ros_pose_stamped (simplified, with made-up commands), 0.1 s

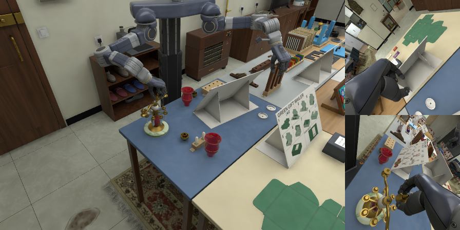R 440 -260 248, 0 0 -100, -15 99 0, 17, tips 14 30 124, 23 61 125, 6 63 126, -10 43 56, -22 42 51. L 581 358 352, 0 5 -100, -99 -15 -1, 12, tips 15 -28 124, 15 -66 125, 6 -43 74, -10 -40 66, -21 -39 60. Base. Camera 1410 -500 917, -74 25 -63, 32 95 0
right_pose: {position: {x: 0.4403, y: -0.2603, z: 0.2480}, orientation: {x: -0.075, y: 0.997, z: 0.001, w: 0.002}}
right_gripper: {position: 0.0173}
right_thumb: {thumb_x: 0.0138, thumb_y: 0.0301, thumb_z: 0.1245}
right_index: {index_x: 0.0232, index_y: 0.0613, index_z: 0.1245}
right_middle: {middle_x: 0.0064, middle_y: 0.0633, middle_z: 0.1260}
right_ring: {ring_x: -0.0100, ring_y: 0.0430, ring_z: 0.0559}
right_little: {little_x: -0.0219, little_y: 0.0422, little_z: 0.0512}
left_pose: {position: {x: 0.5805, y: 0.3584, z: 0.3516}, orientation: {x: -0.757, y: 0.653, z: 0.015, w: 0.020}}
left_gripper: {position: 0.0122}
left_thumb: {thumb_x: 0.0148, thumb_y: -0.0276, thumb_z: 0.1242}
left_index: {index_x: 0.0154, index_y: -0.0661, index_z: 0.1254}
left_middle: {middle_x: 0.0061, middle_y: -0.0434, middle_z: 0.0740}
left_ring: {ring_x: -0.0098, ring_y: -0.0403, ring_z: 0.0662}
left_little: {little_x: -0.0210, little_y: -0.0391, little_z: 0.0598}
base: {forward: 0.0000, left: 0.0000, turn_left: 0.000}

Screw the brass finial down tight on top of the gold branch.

right_pose: {position: {x: 0.4256, y: -0.2705, z: 0.2443}, orientation: {x: -0.127, y: 0.992, z: 0.002, w: 0.003}}
right_gripper: {position: 0.0026}
right_thumb: {thumb_x: 0.0188, thumb_y: 0.0561, thumb_z: 0.1145}
right_index: {index_x: 0.0219, index_y: 0.0514, index_z: 0.1214}
right_middle: {middle_x: 0.0056, middle_y: 0.0484, middle_z: 0.1191}
right_ring: {ring_x: -0.0101, ring_y: 0.0433, ring_z: 0.0557}
right_little: {little_x: -0.0213, little_y: 0.0413, little_z: 0.0518}
left_pose: {position: {x: 0.5806, y: 0.3584, z: 0.3514}, orientation: {x: -0.757, y: 0.653, z: 0.015, w: 0.020}}
left_gripper: {position: 0.0125}
left_thumb: {thumb_x: 0.0155, thumb_y: -0.0269, thumb_z: 0.1242}
left_index: {index_x: 0.0159, index_y: -0.0660, index_z: 0.1254}
left_middle: {middle_x: 0.0057, middle_y: -0.0437, middle_z: 0.0736}
left_ring: {ring_x: -0.0099, ring_y: -0.0402, ring_z: 0.0657}
left_little: {little_x: -0.0216, little_y: -0.0392, little_z: 0.0594}
